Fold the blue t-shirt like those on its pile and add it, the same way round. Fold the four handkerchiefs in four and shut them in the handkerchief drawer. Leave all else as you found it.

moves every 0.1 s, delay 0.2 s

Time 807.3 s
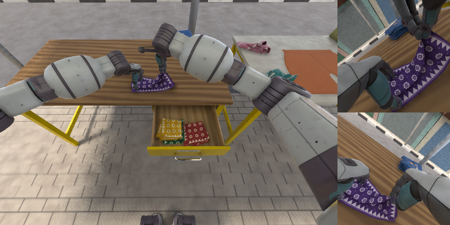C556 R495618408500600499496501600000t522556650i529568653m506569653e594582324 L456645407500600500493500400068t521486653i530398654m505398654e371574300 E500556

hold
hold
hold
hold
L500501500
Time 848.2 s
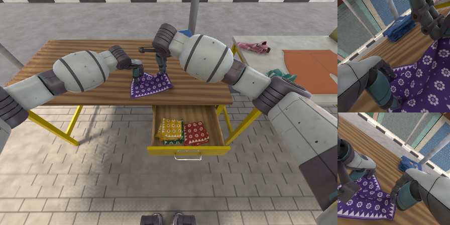C555 R495618408500600499496501600000t521556650i529568653m505569653e594582324 L455647420500600500486500401067t521486653i530398654m505400654e378576306 E500556

L501503503t500501501i500499501m500494501
L501504503t500502500i500497500m500491500
L501504503t500501500m500492501
L501504503t500504500i500495500m500490501
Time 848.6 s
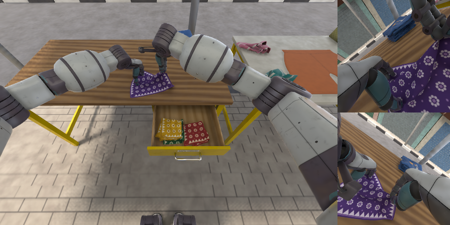C555 R495618408500600499496501600000t521556650i529568653m505569653e594582324 L455647421500600500486500401077t521491653i530393655m506394654e379576306 E500556

Lt500502500i500497500m500494501
L500504503t500504500i500496500m500492500
Li500499500m500494500
L500504503t500505500i500497500m500492500
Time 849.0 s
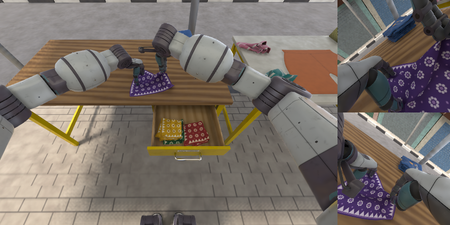C555 R495618408500600499496501600000t521556650i529568653m505569653e594582324 L456647422500600501486501401085t521493653i530389655m506387654e379576307 E500556

L500504503t500503500i500499500m500496501
L500504503t500506500i500496500m499493501
L500504502i500498500m499495501
L500504502t501508500i500496500m499492501
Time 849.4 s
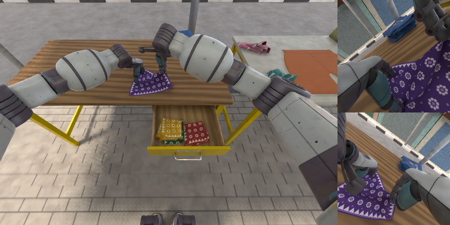C555 R495618408500600499496501600000t521556650i529568653m505569653e594582324 L456647423500600500486500401091t521497653i530387655m506384654e380576307 E500556

L500504503t501505500m500494500
L500504503t501507500i500495500m500492500
L501505503t500501500
hold
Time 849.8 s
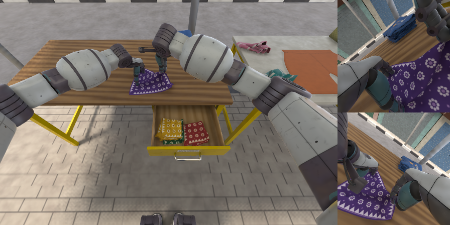C555 R495618408500600499496501600000t521556650i529568653m505569653e594582324 L456647424500600501486501401103t521504653i530383655m505379655e381576308 E500556

L500504500i500501500m501497500
Lt500496501i499504501m501502501
Lt500493502i499506501m501505501
Lt500493501
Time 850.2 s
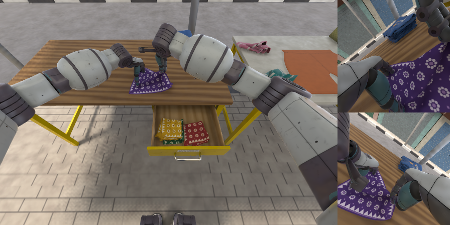C555 R495618408500600499496501600000t521556650i529568653m505569653e594582324 L456647425500600501486501401106t521504653i530380655m506376654e381576308 E500556

Lt500494501i500504500
Lt500493501i500503500m500504500
Lt500496500
Lt500498500i501500500m500503500
Lt500501500i500499500m500501500
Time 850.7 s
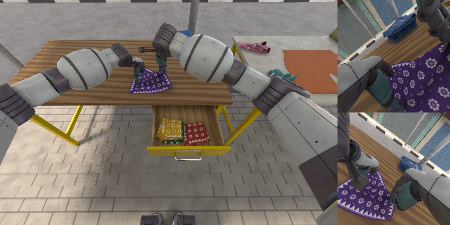C555 R495618408500600499496501600000t521556650i529568653m505569653e594582324 L456647425500600500486500401095t521498655i529387655m506380655e381576308 E500556

Lt500502499m500501500
Lt500503499i500498499
hold
hold
Lm500502500
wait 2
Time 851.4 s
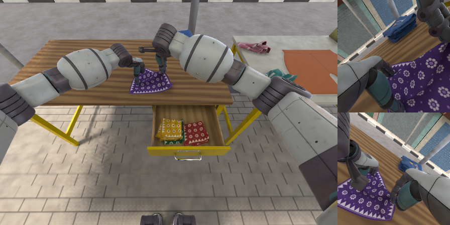C556 R495618408500600499496501600000t521556650i529568653m505569653e594582324 L456647425500600500486500401097t521500654i530385655m506381654e381576308 E500556

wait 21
L500497500
L500494500
L500490500
L500490499i500502500m500502500
L500492499t500497499i500505500m500506500
L499496499500501500500t500493499i500509500m500509500
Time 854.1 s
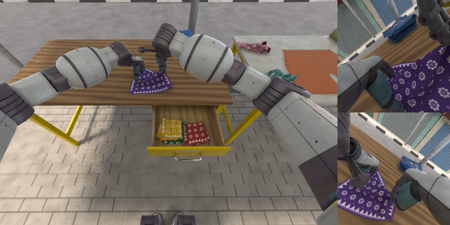C556 R495618408500600499496501600000t521556650i529568653m505569653e594582324 L456645425500600500486500401096t521500654i530385655m506382654e381575308 E500556

L498499499t500490500i500510500m500510500
L498499499t500489500i500511500m500511500
L498500499t500489500i500511500m500511500
L498499499500501500500t500489500i500511500m500511500
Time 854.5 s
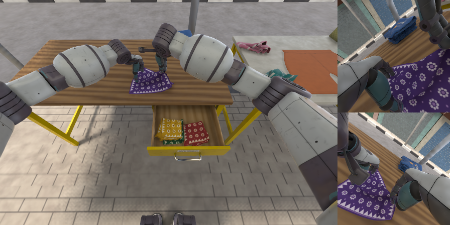C556 R495618408500600499496501600000t521556650i529568653m505569653e594582324 L455642424500600500485500401082t521494653i530393655m506391654e380574308 E500556

L498499498t500489500i500511500m500511500
L498499498t500490500i500511500m500511500
Lt500491500i500505500m500511500
L498499499t500491500i500505500m500504500
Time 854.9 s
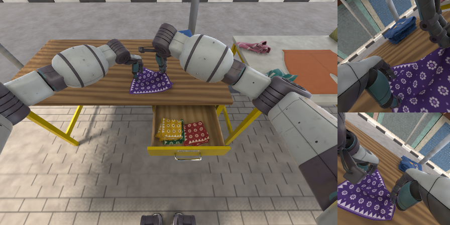C556 R495618408500600499496501600000t521556650i529568653m505569653e594582324 L455642424500600500484500401055t521481653i530407655m506405654e379574307 E500556

L498499499500501500500t500498500m500504500
L498499499t500497500
L499499498t500500499m499500500
L499499498t501493499i500504499m500501500
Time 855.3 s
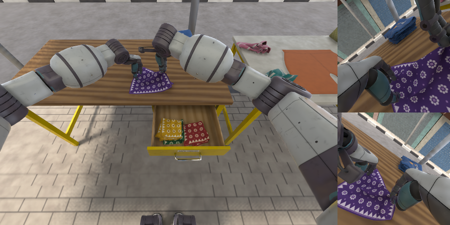C556 R495618408500600499496501600000t521556650i529568653m505569653e594582324 L454641423500600500484500401037t521471653i530415655m506413654e378574307 E500556

L498499499499501499500t500498500i500501500m500501500
L498499499t500498500i500502500m500501500
L498499499t500494499i500504499m500503499
L498499499t500501500i500499500m499500500
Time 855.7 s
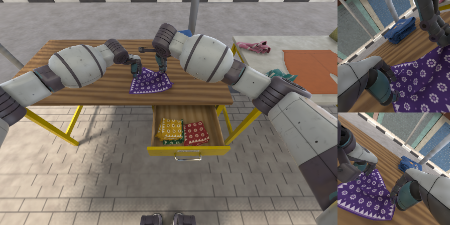C556 R495618408500600499496501600000t521556650i529568653m505569653e594582324 L453641423500600499483499401031t522467652i530418654m506415654e377573306 E500556

L498499499t500501501
L498499499500501500500m500499501
L499501499
hold
